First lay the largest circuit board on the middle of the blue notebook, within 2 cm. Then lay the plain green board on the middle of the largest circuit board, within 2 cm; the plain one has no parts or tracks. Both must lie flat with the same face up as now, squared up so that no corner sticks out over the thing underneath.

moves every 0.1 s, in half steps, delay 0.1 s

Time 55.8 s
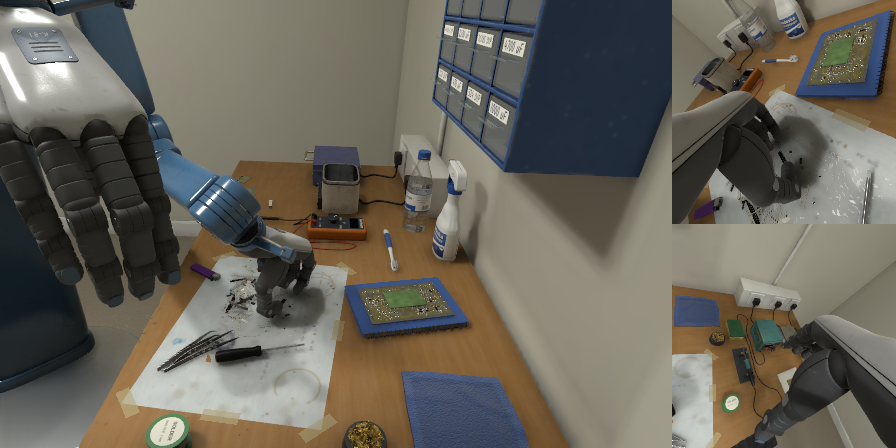C528 R448554340501600500570499429136t521485675i530648677m506649678r482650673l460647646e329542334 L479636420500600500448500415026t523467655i523400656m509438606r486443594l470445585e396580485

hold
L502504502t500497500
L502508502t500498500i500502500
L502512502
L502510500
L502508500i500501500
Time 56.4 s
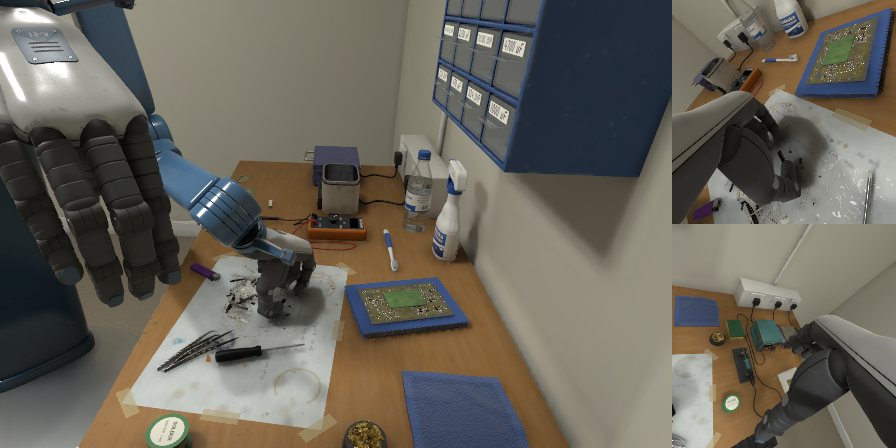C528 R448554340501600500570499429136t521485675i530648677m506649678r482650673l460647646e329542334 L479637420499600500448500415024t523465655i524401656m509438606r486443594l470445585e396580485

L502506500
L500508500
L500508500
L502502500
hold
hold
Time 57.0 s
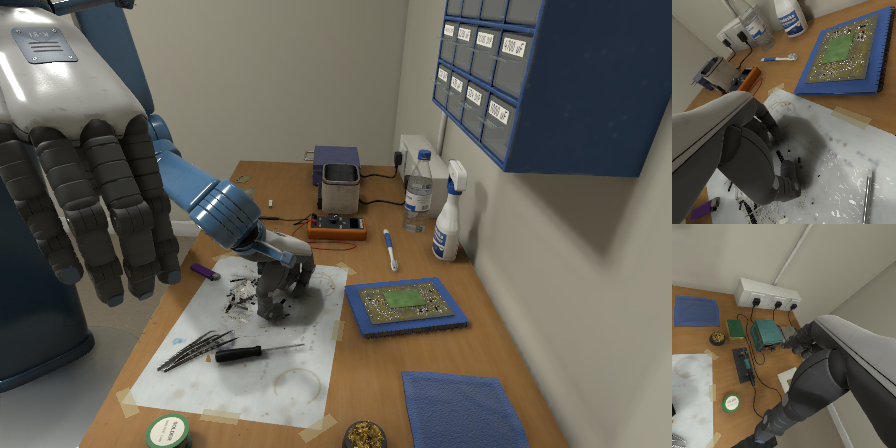C528 R448554340501600500570499429136t521485675i530648677m506649678r482650673l460647646e329542334 L479638420499600500448500415023t523465655i524402656m509438606r486443594l470445585e396580485

hold
hold
hold
L502504502
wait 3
Lt501496500i501503500
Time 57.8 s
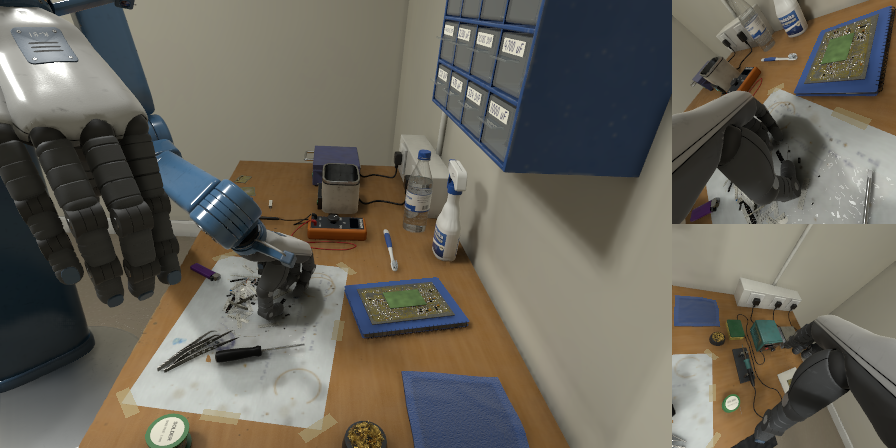C528 R448554340501600500570499429136t521485675i530648677m506649678r482650673l460647646e329542334 L479638420499600500448500415023t523465655i524403656m509438606r486443594l470445585e396580485

Lt501495500i501505500
hold
Lt500497500i500503500
Li499500500
Lt500502500
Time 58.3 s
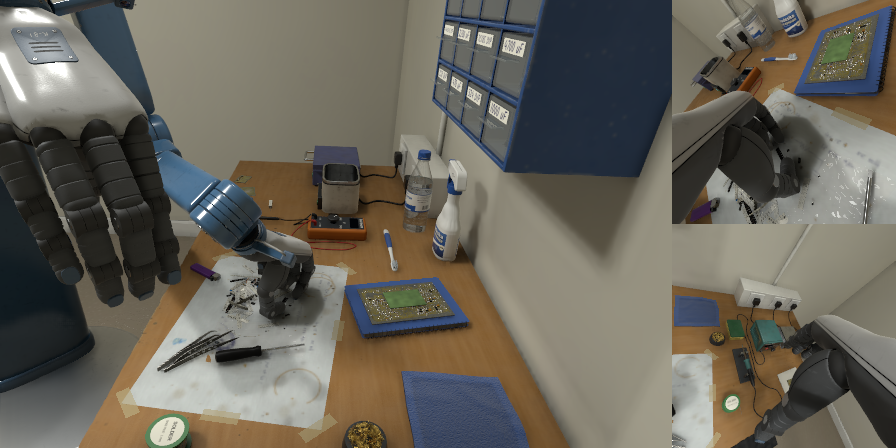C528 R448554340501600500570499429136t521485675i530648677m506649678r482650673l460647646e329542334 L479638420499600500448500415015t524459655i525407656m509438606r486443594l470445585e396580485

Lt500501499i500503499m500500497r500500497l500500498
Lm500500496r500500496l500500496
Lt500499500m500501495r500500496
Lt500498500m500500496r500500496l501499497
Li500501500m500500496r500499497l501499497
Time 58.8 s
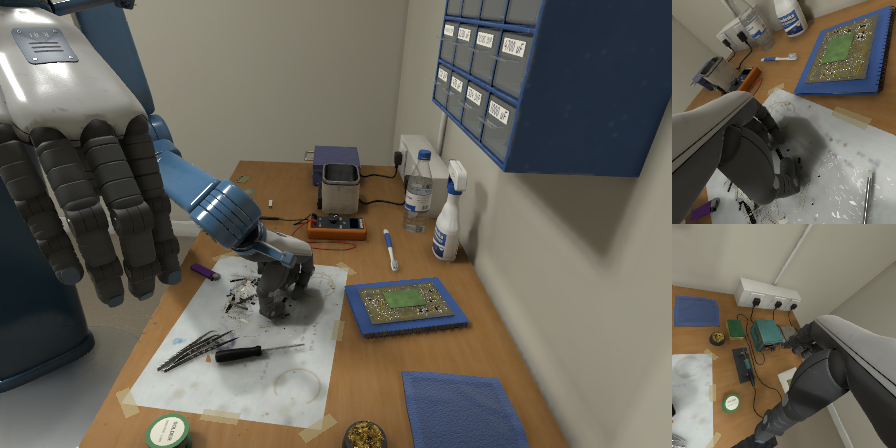C528 R448554340501600500570499429136t521485675i530648677m506649678r482650673l460647646e329542334 L479638420499600500448500415014t524460654i525410655m509439601r486443590l470444581e396580485

Lm500499497r500499497l500499498
Li500502500
hold
hold
Li500501500m500500501r499500501l501500501
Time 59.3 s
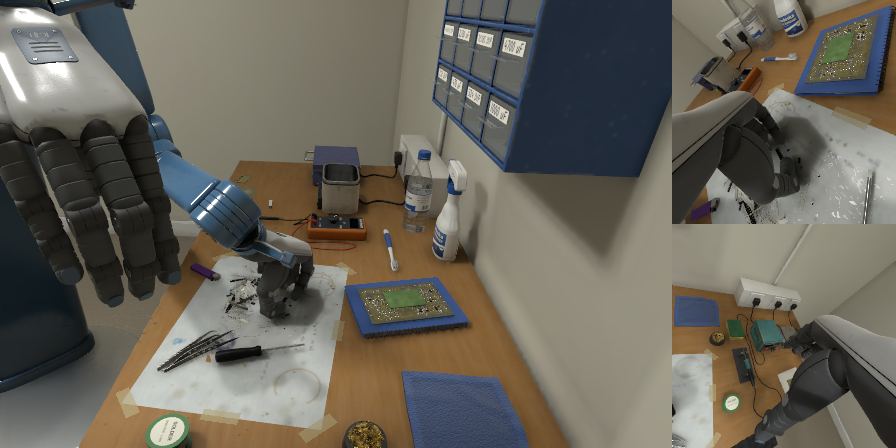C528 R448554340501600500570499429136t521485675i530648677m506649678r482650673l460647646e329542334 L479638420499600500448500415014t524459654i525410656m509438597r486442587l469443578e396580485

Lm500500502
Lm500500503r500500502l501500502
Lm500500503r500500502
L502502500m500500503r500500502l500501502
L502498500r500500502l500501502
L502492500i500499500
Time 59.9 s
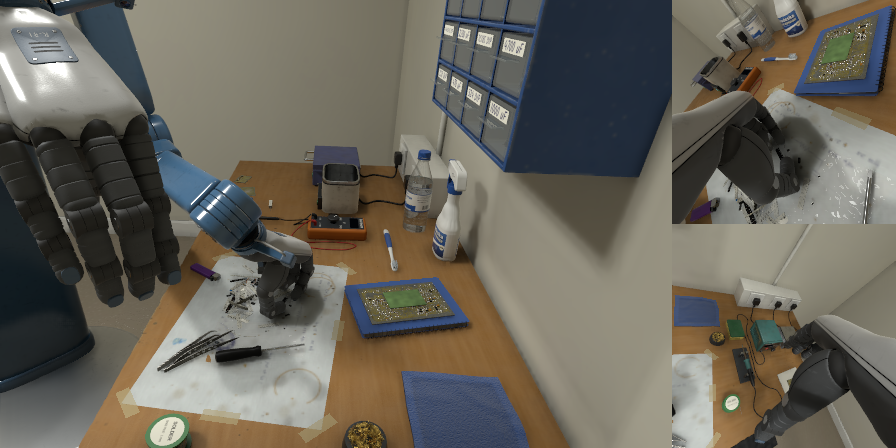C528 R448554340501600500570499429136t521485675i530648677m506649678r482650673l460647646e329542334 L479638420499600500448500415013t524459654i525410656m509438601r486442590l470444581e396580485

L502486500m500500501r500500501
L502482500r500500501
L502478502l501500501
L502476502m500500501
L502474500
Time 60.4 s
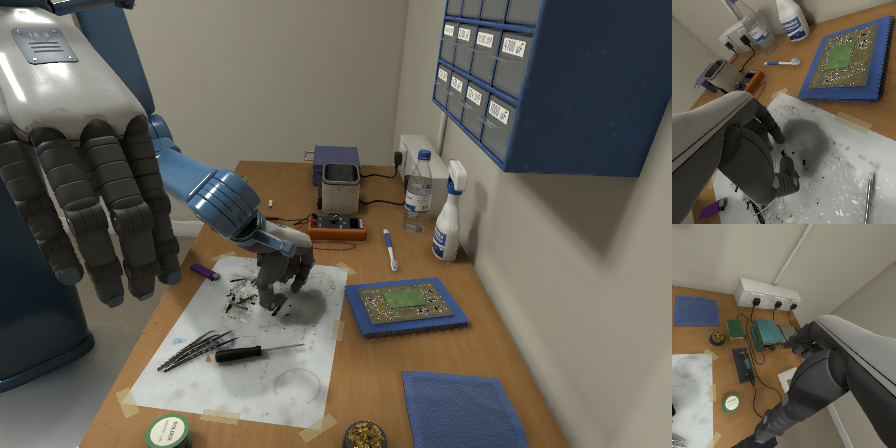C528 R448554340501600500570499429136t521485675i530648677m506649678r482650673l460647646e329542334 L479632420500600500448500415013t524458654i525409656m509438602r486442591l470444583e396580485

L502482500
L502492500
hold
hold
hold
L490496503500506500500
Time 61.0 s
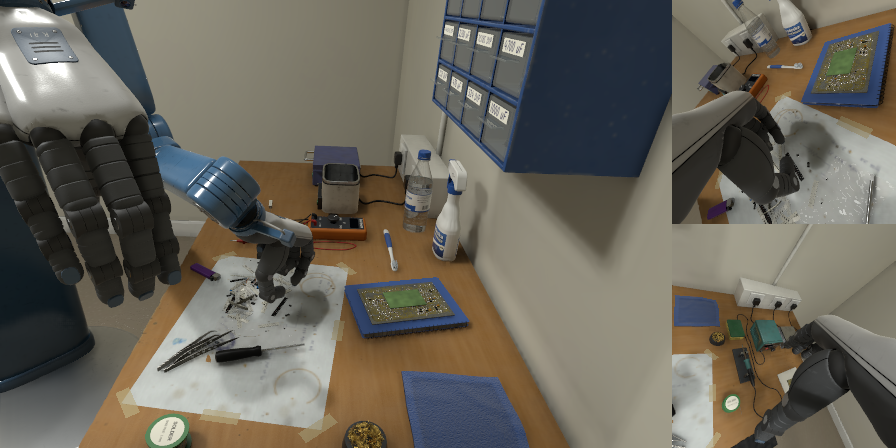C528 R448554340501600500570499429136t521485675i530648677m506649678r482650673l460647646e329542334 L479629420499600500448500415013t524458654i525409656m509438603r486442592l470444583e397579485

L475490509498514500500
L455488515498524500500
L444490518500530500500e471510569
L436494519500534500500e472508577
L434500521500536500500
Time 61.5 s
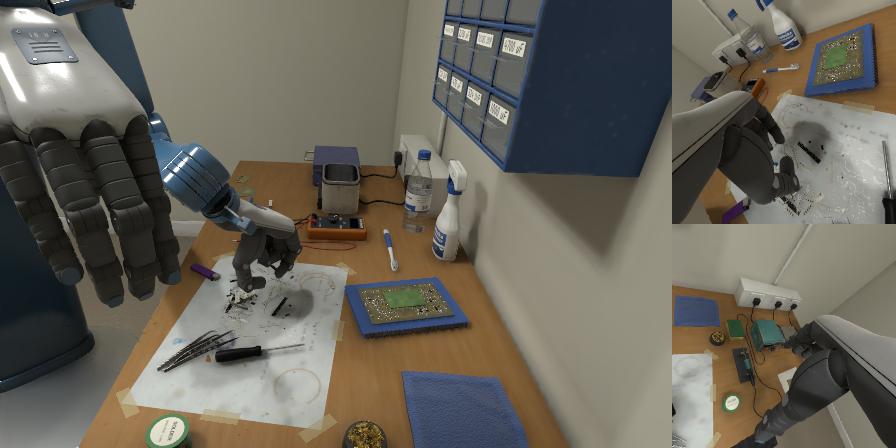C528 R448554340501600500570499429136t521485675i530648677m506649678r482650673l460647646e329542334 L469626423500600500433500426013t524458654i525409656m509438603r486442592l470444583e392581495

L432506521500536502500
L434510519500534502500
L436514519498534502500
L436520519498534502500e478490579
L444528518498522502500e479490563
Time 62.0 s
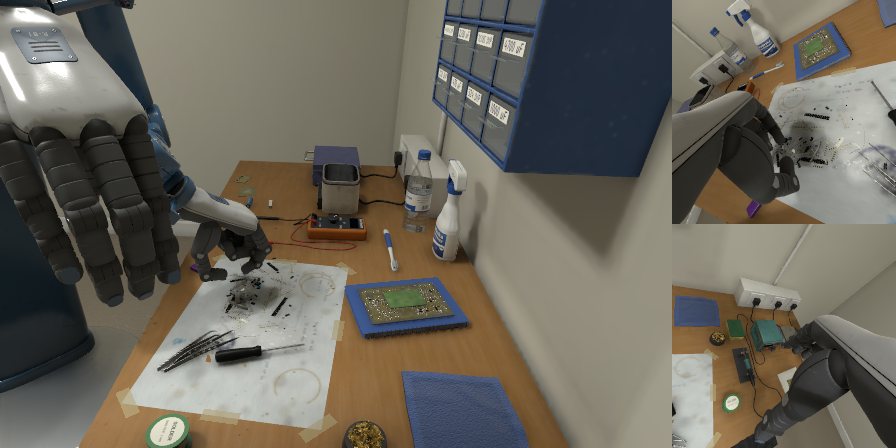C528 R448554340501600500570499429136t521485675i530648677m506649678r482650673l460647646e329542334 L451627428500600500413500451013t524458654i525409656m509438603r486442592l470444583e384581517

L453534515500510502500
L469534509
L483530506
L494520503
hold
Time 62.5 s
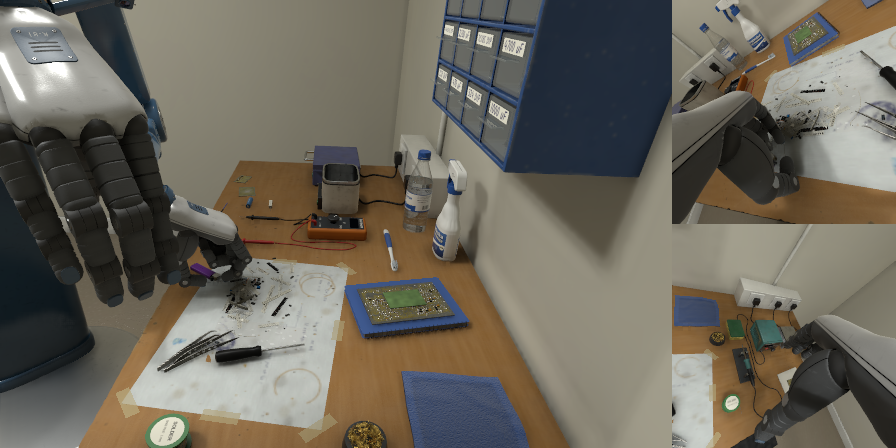C528 R448554340501600500570499429136t521485675i530648677m506649678r482650673l460647646e329542334 L441634431500600500409500458013t524458654i525409656m509438603r486442592l470444583e379580527

hold
hold
L502504500
L502510502
L504514504
L504512504
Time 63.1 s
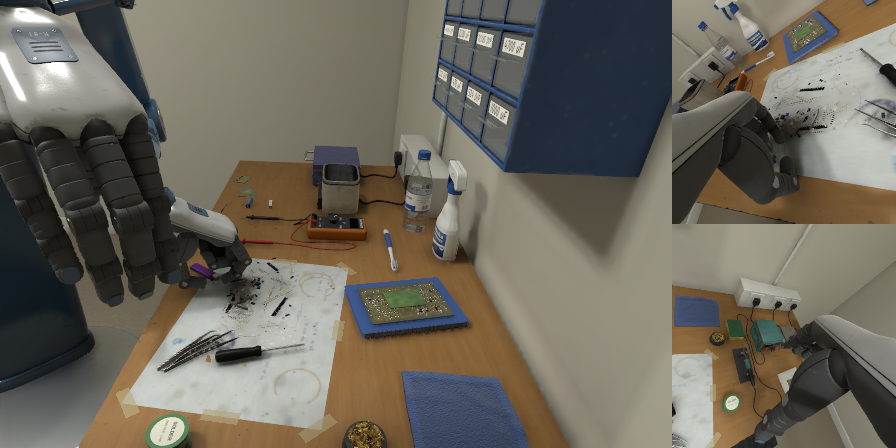C528 R448554340501600500570499429136t521485675i530648677m506649678r482650673l460647646e329542334 L441635431499600500409499458013t524458654i525409656m509438603r486442592l470444583e378580527

L504508502
L502506500
L502508500
L502508500
L502506500
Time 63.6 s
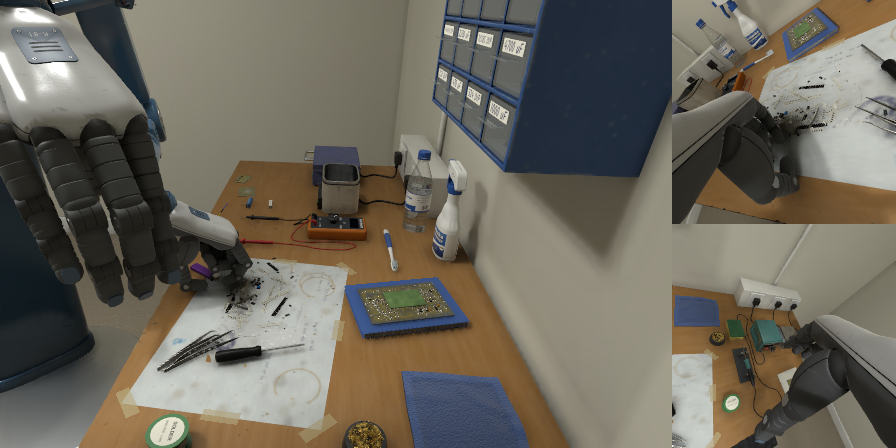C528 R448554340501600500570499429136t521485675i530648677m506649678r482650673l460647646e329542334 L441637432499600500409499458013t524458654i525409656m509438603r486442592l470444583e378580527

L502506500
L502508500
L502508500
L502502500i500502500
hold
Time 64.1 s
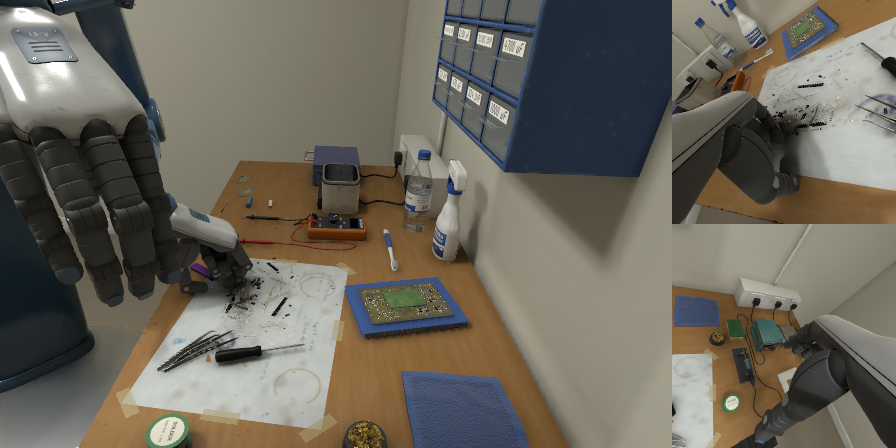C528 R448554340501600500570499429136t521485675i530648677m506649678r482650673l460647646e329542334 L441638432500600500409500458013t524458654i525409656m509438603r486442592l470444583e378580527

hold
Li500499500
hold
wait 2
L500502498t500502500i500497500m499500501r500501501
Lt499506501i499493500m499500502r500501502l500500501
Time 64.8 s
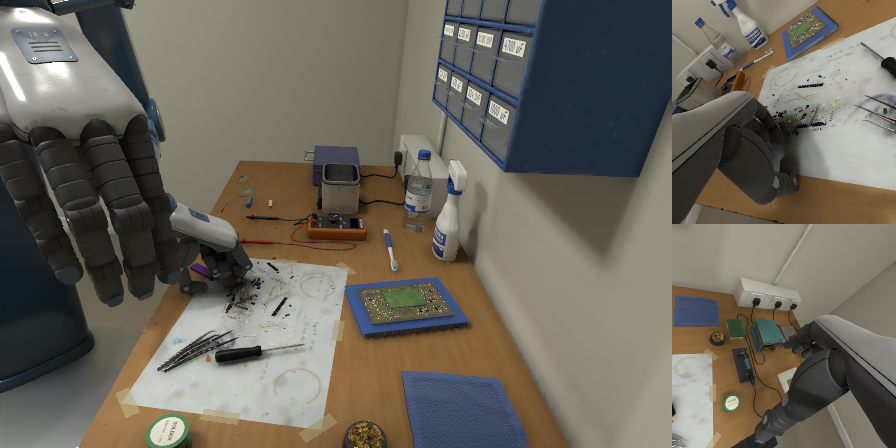C528 R448554340501600500570499429136t521485675i530648677m506649678r482650673l460647646e329542334 L441638432499600500409499458013t524458654i525409656m509438603r486442592l470444583e378580527

Lt499509501i498491500l500500502
L502502500t500508501i499493500
L502498500t500506500
L502492500t500502500
L502486500
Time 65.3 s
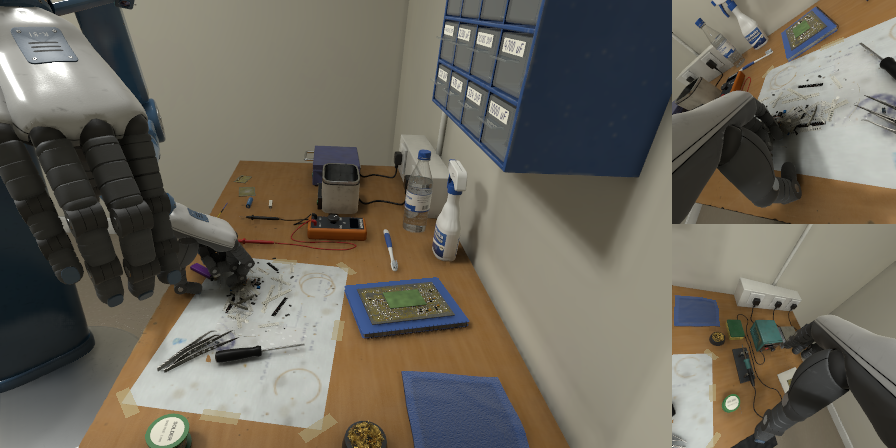C528 R448554340501600500570499429136t521485675i530648677m506649678r482650673l460647646e329542334 L441638431499600500409499458028t524468655i523399656m508438605r486443594l470444585e377580527

L502478500t500499500
L502470502
L501458506500502500500
L499450512
L491444527500500500500e500494522
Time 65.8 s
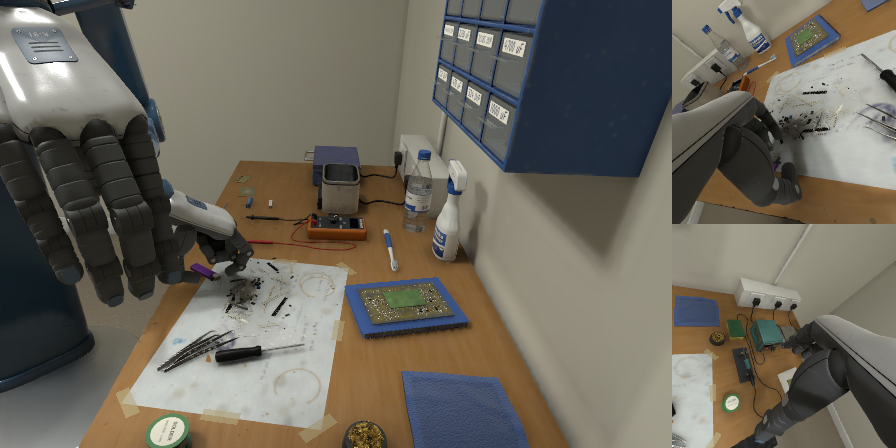C528 R448554340501600500570499429136t521485675i530648677m506649678r482650673l460647646e329542334 L441630432500600500409500458028t524468655i524399656m508438605r486443594l470444585e378580527

L484444542e475494527
L480454556e445492534
L477466563e427492534
L480478556e426490526
L484488542e448492522
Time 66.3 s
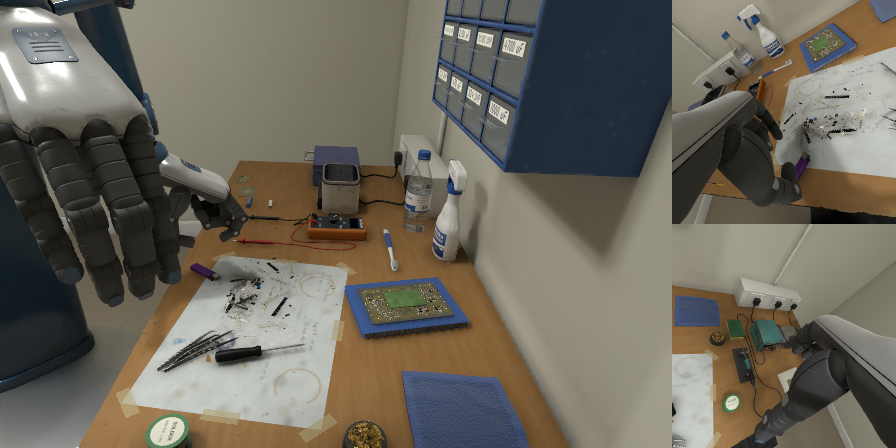C528 R448554340501600500570499429136t521485675i530648677m506649678r482650673l460647646e329542334 L436616443500600499409499458028t523468655i524399656m508438605r486443594l470444585e369578536

L494496523e475494511
L501502508
hold
hold
hold
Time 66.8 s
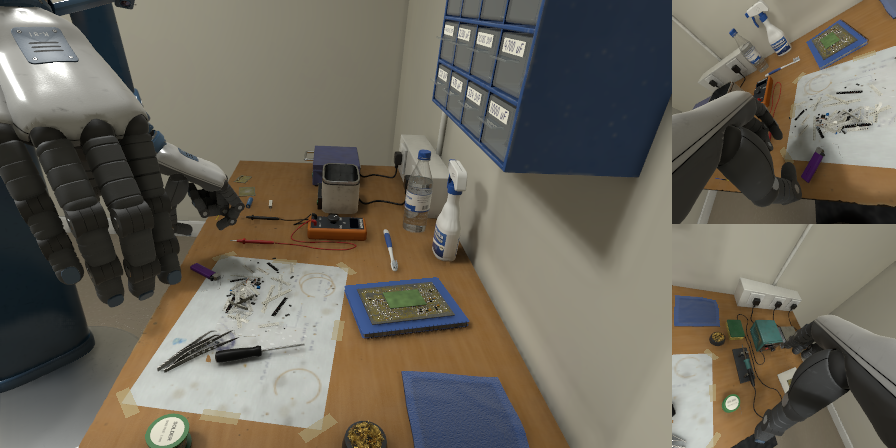C528 R448554340501600500570499429136t521485675i530648677m506649678r482650673l460647646e329542334 L434614449500600499409499458028t523468655i524399656m508438605r486443594l470444585e362576539

hold
hold
hold
hold
hold
